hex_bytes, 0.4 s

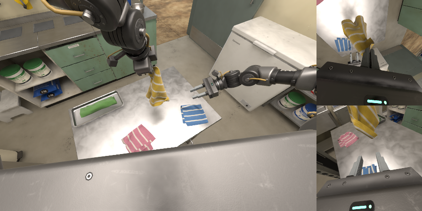R 205 529 387, -88 47 -10, -12 -1 99, 39. L -33 307 352, 19 88 44, -11 -42 90, 2. Base. Head -7 60. Camera 1535, 0 87 50, 100 0 0

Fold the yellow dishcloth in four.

80A80F816800800800A5081D80C806800800800FD6800800800800800
